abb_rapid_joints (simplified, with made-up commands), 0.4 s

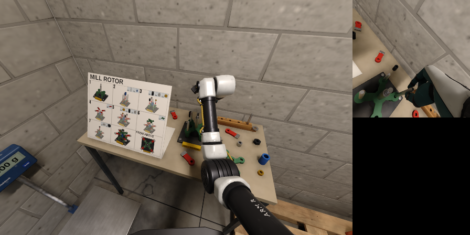R joints 49 -7 80 -7 -90 2, 646 -185 174, 1 0 -100, 100 -2 1, 1, tips 15 34 124, 16 57 125, 6 44 64, -10 41 58, -22 41 52. Torso joints 364. Base. Camera 91 -6 622, 74 -3 -67, -4 -100 0
MoveAbsJ [49.1,-6.6,80.3,-7.3,-90.4,2.0], v10, fine, tool0;
g_MoveTo 1.0;
Set_thumb [15.2,34.5,124.4];
Set_index [16.0,56.7,125.4];
Set_middle [6.5,44.2,64.5];
Set_ring [-10.2,41.1,57.7];
Set_little [-21.5,40.9,52.4];
Set_torso [363.8];
Set_base [0.0,0.0,0.0];

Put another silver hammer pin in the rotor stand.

MoveAbsJ [48.0,-6.5,79.8,-7.2,-88.9,2.3], v40, fine, tool0;
g_MoveTo 0.0;
Set_thumb [16.2,42.7,121.7];
Set_index [17.3,49.5,123.4];
Set_middle [6.4,44.1,64.2];
Set_ring [-10.5,41.4,57.6];
Set_little [-20.6,40.0,52.8];
